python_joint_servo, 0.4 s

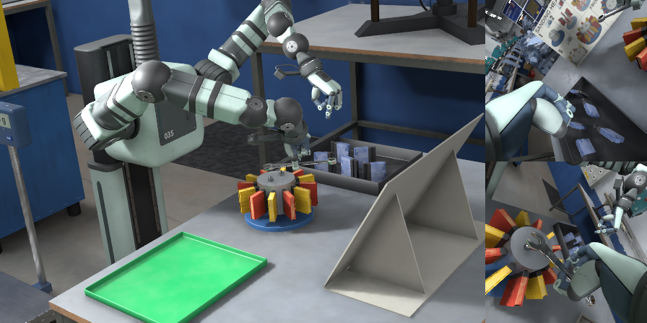R joints 125 10 33 71 -21 -64 -85, 519 -9 141, 4 10 -99, -46 89 7, 3, tips 15 27 90, 15 48 91, 5 37 53, -8 36 47. L joints 158 53 47 129 65 -4 -22, 446 246 180, 0 1 -100, -100 3 0, 0, tips 18 -37 68, 15 -40 105, 5 -37 63, -8 -33 56. Torso joints 597. Base. Camera 1416 -1276 784, -60 71 -37, 79 61 -9
right.servo_j([2.183, 0.179, 0.574, 1.246, -0.373, -1.125, -1.490])
right.gripper.move(0.003)
right.move_thumb(0.015, 0.027, 0.090)
right.move_index(0.015, 0.048, 0.091)
right.move_middle(0.005, 0.037, 0.053)
right.move_ring(-0.008, 0.036, 0.047)
left.servo_j([2.759, 0.917, 0.818, 2.244, 1.128, -0.066, -0.381])
left.gripper.move(0.000)
left.move_thumb(0.018, -0.037, 0.068)
left.move_index(0.015, -0.040, 0.105)
left.move_middle(0.005, -0.037, 0.063)
left.move_ring(-0.008, -0.033, 0.056)
torso.move(0.597)
base.move(0.000, 0.000, 0.000)

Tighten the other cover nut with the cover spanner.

right.servo_j([2.107, 0.069, 0.629, 1.155, -0.314, -0.976, -1.393])
right.gripper.move(0.000)
right.move_thumb(0.016, 0.037, 0.086)
right.move_index(0.017, 0.038, 0.085)
right.move_ring(-0.008, 0.035, 0.048)
left.servo_j([2.759, 0.915, 0.819, 2.245, 1.128, -0.066, -0.379])
left.move_index(0.015, -0.041, 0.105)
left.move_middle(0.005, -0.036, 0.063)
